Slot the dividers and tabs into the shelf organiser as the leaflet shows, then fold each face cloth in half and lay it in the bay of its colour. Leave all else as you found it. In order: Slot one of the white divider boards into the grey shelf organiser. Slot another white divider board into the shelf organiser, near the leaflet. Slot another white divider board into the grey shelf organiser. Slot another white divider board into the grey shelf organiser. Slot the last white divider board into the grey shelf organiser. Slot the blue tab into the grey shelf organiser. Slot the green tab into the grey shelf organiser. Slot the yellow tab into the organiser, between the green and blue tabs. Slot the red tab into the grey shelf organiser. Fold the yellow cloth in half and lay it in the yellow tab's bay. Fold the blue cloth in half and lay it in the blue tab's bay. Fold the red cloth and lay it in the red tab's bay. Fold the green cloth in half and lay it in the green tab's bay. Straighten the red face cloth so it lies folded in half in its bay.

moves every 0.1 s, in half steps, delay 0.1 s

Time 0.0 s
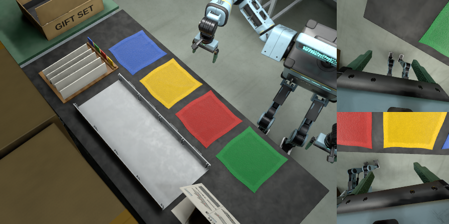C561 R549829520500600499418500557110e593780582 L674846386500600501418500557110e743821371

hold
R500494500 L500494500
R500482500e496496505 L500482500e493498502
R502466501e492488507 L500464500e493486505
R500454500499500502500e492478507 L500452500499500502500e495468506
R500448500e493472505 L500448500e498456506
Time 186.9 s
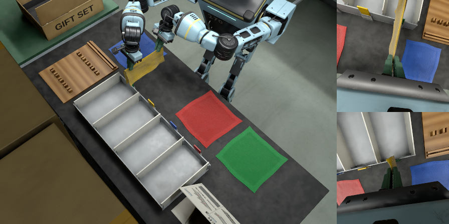C561 R452822497484598487436500577005e465790577 L488823523469591474436500577006e567782494

hold
hold
hold
hold
hold
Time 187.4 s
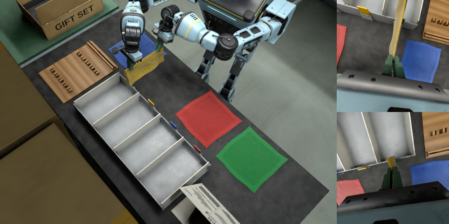C561 R452822497484598487436500577005e465790577 L488823523469591474436500577006e567782494

hold
hold
hold
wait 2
B502500500
B510499500
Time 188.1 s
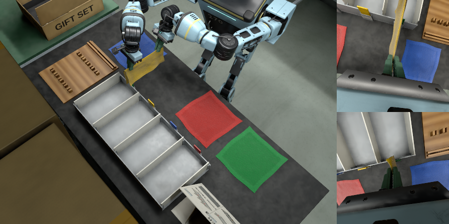C561 R452822497484598487436500577005e464790577 L488823523469591474436500577006e567782494

B523497501
L497502495 B536496501
B547495501
B555494501
B560493501
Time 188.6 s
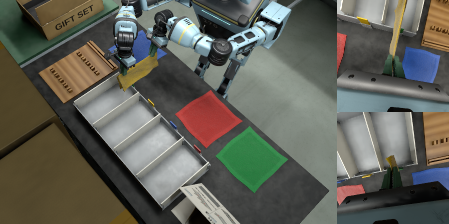C561 R440822484484598487435500576005e450790562 L476823511469591474436500577006e553782479

B562493501
B561493501
B556494501
B549495501
B539495501
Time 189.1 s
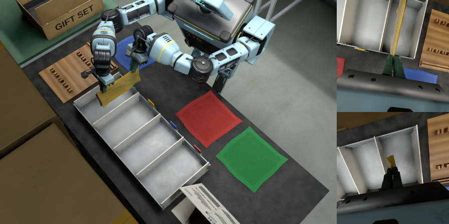C561 R417823460485598487435500576005e428790539 L453823486469592474435500576006e531782456

B528496501
B515498500
hold
hold
R503496502
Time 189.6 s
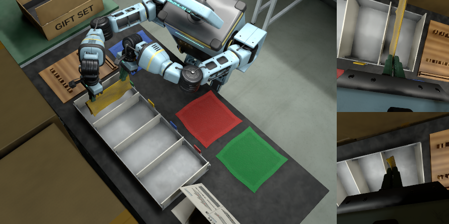C561 R410822452485598487435500576005e422790533 L446823479469592474435500576006e526782450

hold
L497502498
hold
hold
hold
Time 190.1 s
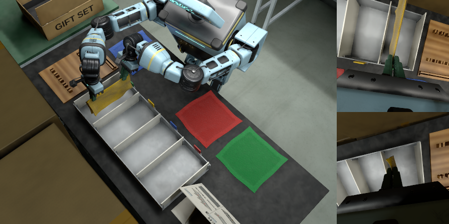C561 R410822452485598487435500576005e422790533 L446823479469592474435500576006e526782451

hold
hold
R500500500 L500500500
hold
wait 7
R498504499 L501504498
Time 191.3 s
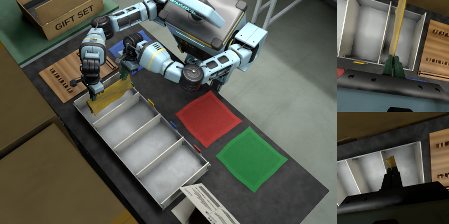C561 R411822453485598487435500576005e422790533 L446823479469592474435500576006e526782451

R500508497 L500508497
R501514496 L501514496
R501520493 L499518494
R501524493 L499524492
R501528493 L500528490
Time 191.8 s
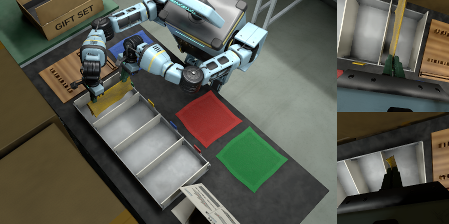C561 R411826451484598487435500576005e423792532 L446827478469592474435500576006e526785450

R502530491 L502528491
R503528490 L503528490
R506526489499502502500 L504526488
R508524486 L507526488
R514522483 L511522486
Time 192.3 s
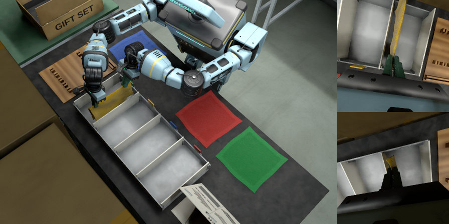C561 R412834448484598487436500577005e424796530 L447835475469592474435500576006e528789447

R516518482 L514518483
R518514481 L516516480
R519508479 L517512478
R519506479 L519508479e519498479
R520506478 L520504478
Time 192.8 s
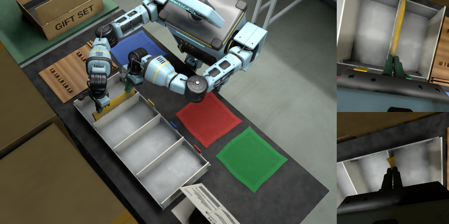C561 R416837443484598487436500577005e427797525 L451839470469592474435500576006e532791442

R520506478 L520502478
R520506478 L519506476
R519510479 L517508478
R518514481 L518512481
R515518481 L516516480
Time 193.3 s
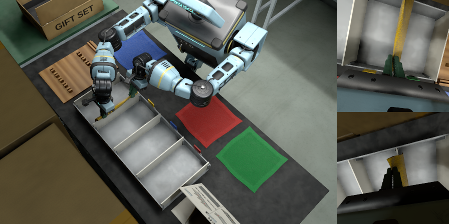C561 R422840437484598487436500577005e432798520 L456840464469592474435500576006e538793436

R514520483 L515520481
R515520484 L514522483
R515520484 L515522484
R515522484 L515522484
R514524486 L512522484
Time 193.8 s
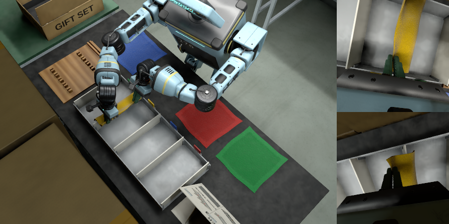C561 R425845432484598487436500577005e436800516 L460846459469592474435500576006e542796432

R511526486 L511524486
R510526487e513504487 L510524487e513506490
R511526489 L510526487
R511524489 L511526486
R511528489501498498500 L511526489
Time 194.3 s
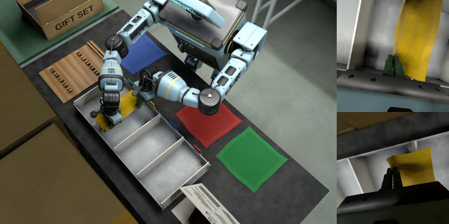C561 R428852429483598486436500577005e440803513 L463853455469592474435500576006e546799430

R510526487 L511526489
R511526489500500500500 L511526486
R511526489 L511524486
R513526487 L511524486
R514524486 L513524487
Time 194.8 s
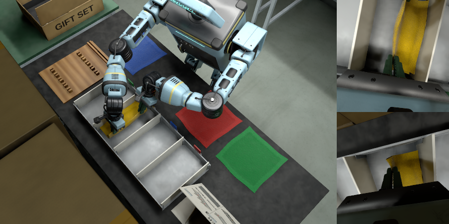C561 R431860425484598487435500576005e445806509 L466860452469592474435500576006e550803428

R514524486 L512522484
R514522486 L514520483
R511518486 L514518486
R510512487 L511514489
R510510490 L507508491e509496495
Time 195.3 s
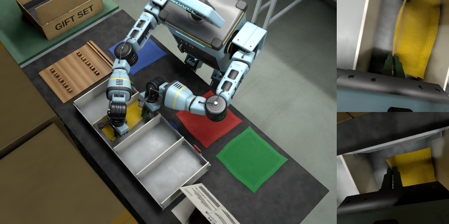C561 R434865421484598487435500576004e452807505 L470865448469592474435500576006e554806426

R508508493 L506506492
hold
hold
hold
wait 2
R502502497 L501500496
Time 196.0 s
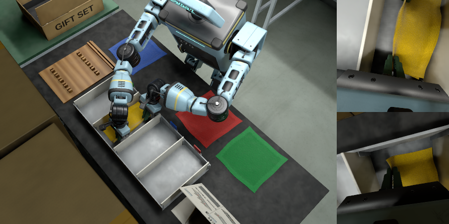C561 R435866421484598487435500576004e453807504 L471866447469592474435500576006e555805425

R504502495 L504500495
R506500492 L506500492
R507500491 L507500491
R510500490 L509500489
R509502489 L507500491
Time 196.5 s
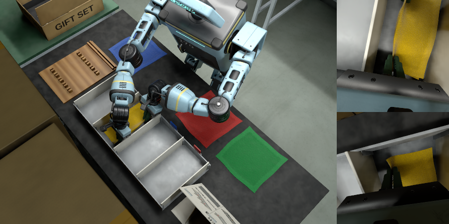C561 R437866419484598487435500576004e457807502 L472866445469592474435500576006e557805424

R509502489 L507500491
R509500492 L507500491
R508500493 L506500492
R505502494 L505500494
R502502497501500498500
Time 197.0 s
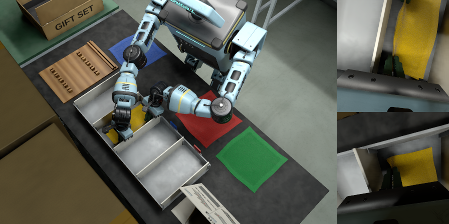C561 R439866416484598486436500576004e463806499 L474866443469592474435500576006e559805423

hold
hold
hold
R498502499500500500516 L500500500499500502514
hold
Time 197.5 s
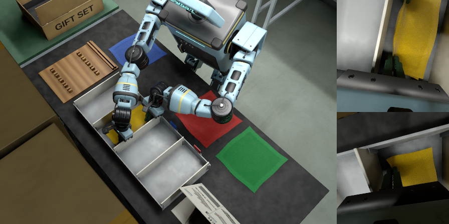C561 R439866416484598487435500576009e465805498 L474866442469591474435500576012e559805423

R500500500
hold
hold
hold
hold
R500496500 L500496500
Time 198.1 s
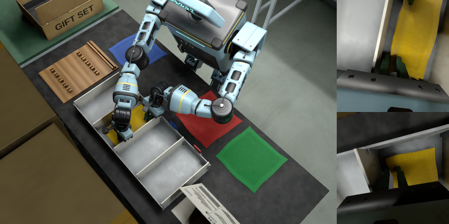C561 R439866416484598487435500576020e464805498 L474866442469591474435500576020e560805423

R500492500 L500492500
R500484500 L500486500
R500480500 L500482500
R498478499 L500478500
R500478500 L499478502
